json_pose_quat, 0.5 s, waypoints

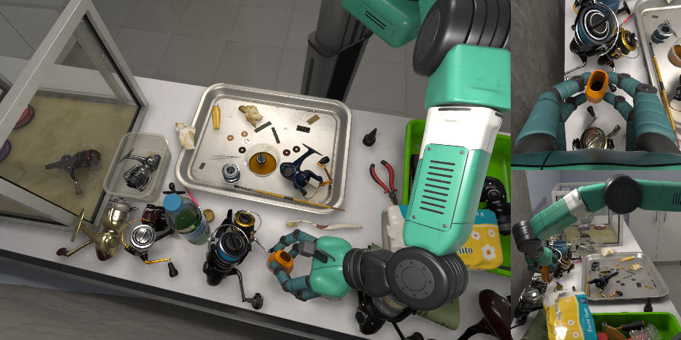R 406 -591 109, -49 -46 -74, -66 75 -3, 14, tips 19 -11 146, 18 19 146, -18 18 146, -18 -21 146. Camera 456 -666 681, -38 21 -90, 54 84 -3
{"arm": {"position": [0.406, -0.591, 0.109], "rotation": [0.333, 0.326, -0.873, 0.140], "gripper": 0.014, "thumb": [0.019, -0.011, 0.146], "index": [0.018, 0.019, 0.146], "middle": [-0.018, 0.018, 0.146], "ring": [-0.018, -0.021, 0.146]}}

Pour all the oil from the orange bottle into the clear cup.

{"arm": {"position": [0.379, -0.585, 0.181], "rotation": [0.306, 0.326, -0.845, 0.294], "gripper": 0.000, "thumb": [0.019, 0.009, 0.136], "index": [0.018, -0.011, 0.132], "middle": [-0.018, -0.014, 0.130], "ring": [-0.018, 0.010, 0.132]}}
